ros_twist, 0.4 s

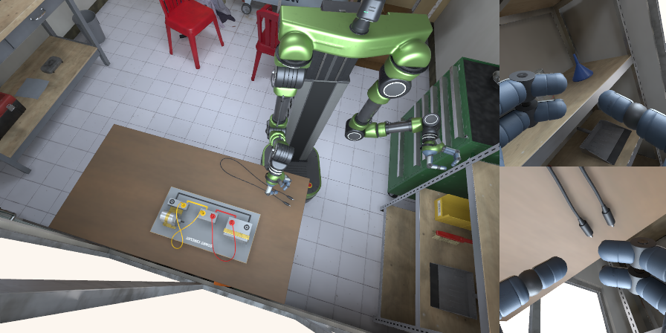R 465 -210 966, 21 33 -92, -60 78 14, 24, tips 0 -21 130, 12 20 131, -12 20 131. L 376 531 1123, 92 37 12, 38 -81 -45, 24, tips 0 21 129, 12 -20 131, -12 -20 131. Base. Camera 871 -388 2095, -42 2 -91, -3 100 4

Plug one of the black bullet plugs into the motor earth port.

right_twist: {linear: {x: -0.007, y: 0.121, z: -0.043}, angular: {x: -0.65, y: 0.17, z: 0.71}}
right_gripper: {position: 0.024}
right_thumb: {thumb_x: 0.000, thumb_y: 0.000, thumb_z: 0.000}
right_index: {index_x: 0.000, index_y: 0.000, index_z: 0.000}
right_middle: {middle_x: 0.000, middle_y: 0.000, middle_z: 0.000}
left_twist: {linear: {x: 0.000, y: 0.001, z: 0.000}, angular: {x: 0.00, y: 0.00, z: 0.00}}
left_gripper: {position: 0.024}
left_thumb: {thumb_x: 0.000, thumb_y: 0.000, thumb_z: 0.000}
left_index: {index_x: 0.000, index_y: 0.000, index_z: 0.000}
left_middle: {middle_x: 0.000, middle_y: 0.000, middle_z: 0.000}
cmd_vel: {linear: {x: 0.000, y: 0.000}, angular: {z: 0.000}}
